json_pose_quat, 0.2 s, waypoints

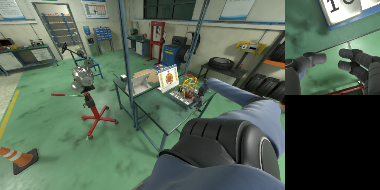R 313 -1011 901, 0 0 -100, -46 -89 0, 25, tips 0 -25 158, 15 23 160, -15 23 160. Base. Head -40 39. Camera 117 -67 1732, 59 -49 -64, -64 -77 -1
{"arm": {"position": [0.313, -1.011, 0.901], "rotation": [0.002, 0.972, -0.236, 0.003], "gripper": 0.025, "thumb": [0.000, -0.025, 0.158], "index": [0.015, 0.023, 0.160], "middle": [-0.015, 0.023, 0.160]}, "base": [0.000, 0.000, 0.000], "head": [-0.698, 0.689]}

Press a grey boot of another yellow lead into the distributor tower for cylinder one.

{"arm": {"position": [0.297, -1.018, 0.873], "rotation": [-0.010, 0.967, -0.253, -0.012], "thumb": [0.000, -0.025, 0.159], "index": [0.015, 0.024, 0.160], "middle": [-0.015, 0.024, 0.160]}, "head": [-0.696, 0.690]}
